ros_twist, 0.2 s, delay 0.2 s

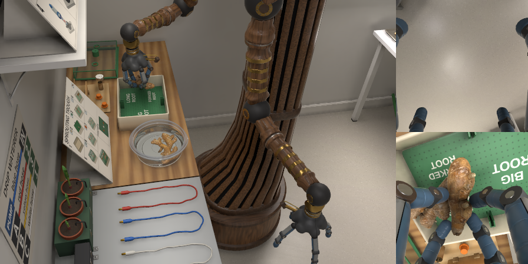R 495 -190 915, -6 -2 -100, 91 42 -7, 40, tips 0 -40 178, 28 0 175, 2 19 176, -39 2 178. L -43 679 715, 0 0 -100, 0 -100 0, 195, tips 0 110 179, 110 0 179, 0 -110 179, -110 0 179. Base. Camera 586 1461 2138, -17 -71 -69, -98 21 2

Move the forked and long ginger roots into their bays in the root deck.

right_twist: {linear: {x: 0.013, y: -0.014, z: 0.000}, angular: {x: 0.00, y: 0.00, z: -0.67}}
right_gripper: {position: 0.026}
right_thumb: {thumb_x: 0.000, thumb_y: 0.000, thumb_z: 0.000}
right_index: {index_x: 0.000, index_y: 0.000, index_z: 0.000}
right_middle: {middle_x: 0.000, middle_y: 0.000, middle_z: 0.000}
right_ring: {ring_x: 0.000, ring_y: 0.000, ring_z: 0.000}
left_twist: {linear: {x: 0.000, y: 0.000, z: 0.000}, angular: {x: 0.00, y: 0.00, z: 0.00}}
left_gripper: {position: 0.195}
left_thumb: {thumb_x: 0.000, thumb_y: 0.000, thumb_z: 0.000}
left_index: {index_x: 0.000, index_y: 0.000, index_z: 0.000}
left_middle: {middle_x: 0.000, middle_y: 0.000, middle_z: 0.000}
left_ring: {ring_x: 0.000, ring_y: 0.000, ring_z: 0.000}
cmd_vel: {linear: {x: 0.000, y: 0.000}, angular: {z: 0.00}}
